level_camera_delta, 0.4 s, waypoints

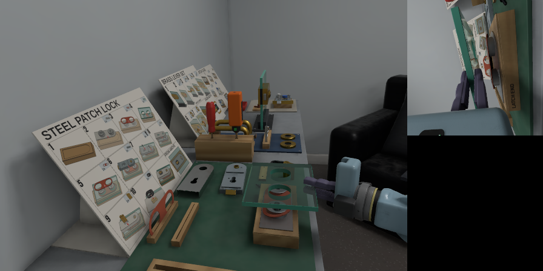R 200 325 527, -77 1 63, 1 100 0, 9. Base. Camera 403, -3 34 94, 100 8 0

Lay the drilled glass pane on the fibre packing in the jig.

R499505500500500501491 B500500500
